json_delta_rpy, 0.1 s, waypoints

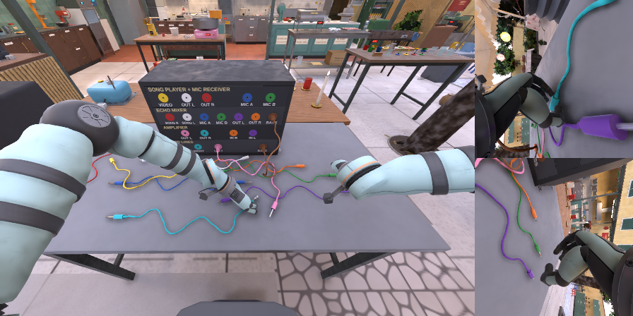R 478 -333 117, 7 -52 -85, 100 4 6, 14, tips 14 21 90, 14 58 91, 5 37 62. L 456 -46 1, 33 -42 -85, 73 68 -5, 12, tips 14 -22 90, 14 -57 92, 5 -37 63. Base. Head 0 35. Camera 175 -1 523, 70 0 -71, 0 -100 0

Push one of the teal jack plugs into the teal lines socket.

{"right": {"position": {"x": 0.2, "y": 0.9, "z": 0.1}, "rotation": {"roll": -0.3, "pitch": 0.0, "yaw": 0.5}, "grip": 0.18, "thumb": {"thumb_x": -0.1, "thumb_y": 0.0, "thumb_z": 0.0}, "index": {"index_x": 0.2, "index_y": 0.8, "index_z": 0.2}, "middle": {"middle_x": 0.0, "middle_y": -0.3, "middle_z": -0.1}}, "left": {"position": {"x": 0.3, "y": 0.2, "z": 0.6}, "rotation": {"roll": 0.1, "pitch": 0.0, "yaw": -0.2}, "grip": 0.05, "thumb": {"thumb_x": 0.0, "thumb_y": -4.3, "thumb_z": -0.1}, "index": {"index_x": 0.4, "index_y": 8.0, "index_z": 0.1}, "middle": {"middle_x": 0.0, "middle_y": 0.0, "middle_z": 0.1}}, "base": {"forward": -0.2, "left": 0.9, "turn_left": 0.0}, "head": {"pan": -0.9, "tilt": -0.5}}
